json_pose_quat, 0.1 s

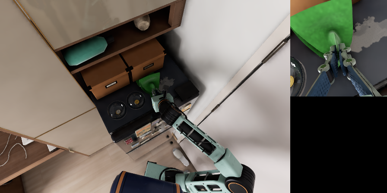R 454 215 1363, 67 37 -65, 49 -87 1, 5. Camera 28 151 2189, 41 12 -90, 26 -97 -1
{"arm": {"position": [0.454, 0.215, 1.363], "rotation": [0.103, -0.878, -0.230, -0.407], "gripper": 0.005}}

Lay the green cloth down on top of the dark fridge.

{"arm": {"position": [0.459, 0.217, 1.359], "rotation": [0.103, -0.880, -0.231, -0.402], "gripper": 0.000}}
